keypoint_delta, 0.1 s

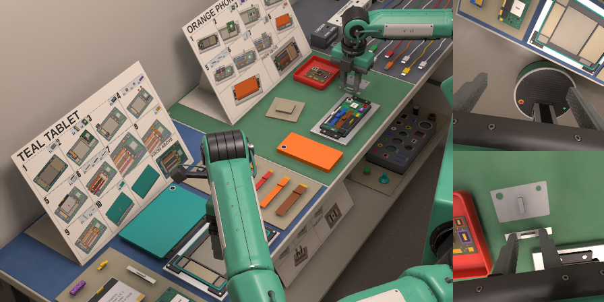R 299 1302 1738, -1 100 1, 83 1 -56, 29. L -38 1091 1000, 0 100 0, 34 0 94, 110. Base. Camera 1318, -3 66 75, 100 4 0

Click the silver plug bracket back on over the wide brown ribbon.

R500500500523501483475500515 L500500500500500500500500500 B500500500
